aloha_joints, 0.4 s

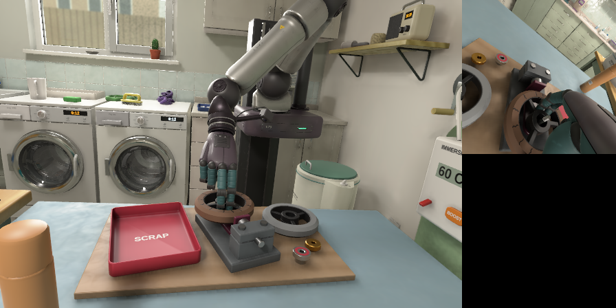R joints -4 52 -49 109 -71 -45 72, 516 -224 69, 1 0 -100, 99 -12 1, 73, tips 15 3 125, 24 91 125, 6 91 125, -10 40 62, -21 40 56. Torso joints 631. Camera 1079 -318 330, -95 17 -28, 16 99 7
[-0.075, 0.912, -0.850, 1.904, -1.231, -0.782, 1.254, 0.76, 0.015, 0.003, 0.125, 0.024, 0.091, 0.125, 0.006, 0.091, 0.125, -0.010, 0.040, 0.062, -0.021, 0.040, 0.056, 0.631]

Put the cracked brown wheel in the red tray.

[-0.079, 0.894, -0.860, 1.905, -1.256, -0.781, 1.271, 0.60, 0.016, 0.025, 0.124, 0.023, 0.079, 0.126, 0.006, 0.081, 0.124, -0.010, 0.041, 0.057, -0.021, 0.040, 0.052, 0.631]
